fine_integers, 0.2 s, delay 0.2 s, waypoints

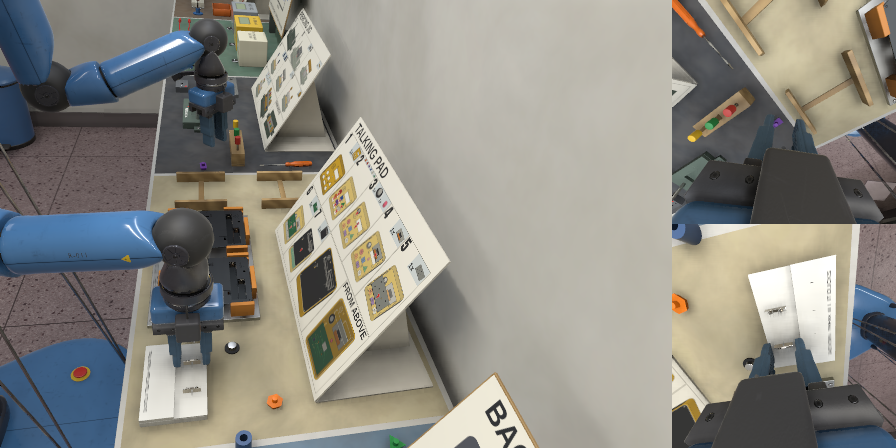R 392 -291 29, 0 0 -100, -100 2 0, 31. L 448 264 106, 3 1 -100, -72 -70 -3, 28. Base. Camera 420 -825 667, 25 77 -58, 97 -22 12
39209,-29059,2909,-22022,22374,41,3100,44844,26448,10557,-28774,12157,-441,2800,0,0,0

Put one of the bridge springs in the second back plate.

39223,-29063,2918,-22021,22367,30,0,44827,26451,10590,-28701,12272,-514,2800,12,52,7
